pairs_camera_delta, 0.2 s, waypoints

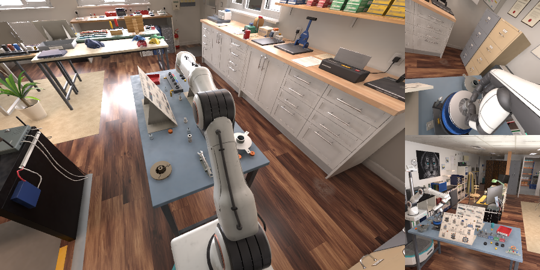R 54 -125 877, 1 70 71, 91 28 -30, 0, tips 24 51 154, 27 79 156, 9 64 89, -15 61 79, -32 59 72. Base. Head -22 45. Camera 689, 0 -71 -71

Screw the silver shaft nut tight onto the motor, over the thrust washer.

position x=-3 y=+2 z=+2 rotation rx=-0.1 ry=+7.8 rz=+8.4 thumb thumb_x=+2 thumb_y=+8 thumb_z=-4 index index_x=+1 index_y=-8 index_z=-4 middle middle_x=+0 middle_y=+0 middle_z=+1 ring ring_x=+0 ring_y=-1 ring_z=+1 little little_x=+1 little_y=+0 little_z=+1 | base forward=+0 left=+0 turn_left=+0.0
